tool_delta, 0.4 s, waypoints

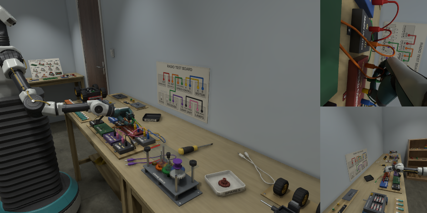R -166 474 1149, 77 58 -28, 39 -7 92, 0, tips 17 36 107, 19 56 108, 7 45 62, -10 43 56, -22 41 51. Base. Camera 533, -1 31 95, 100 3 0

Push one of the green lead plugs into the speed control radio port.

R509500502500495500500t504526481i506475481m500500500r500500500l501500500 B500500500
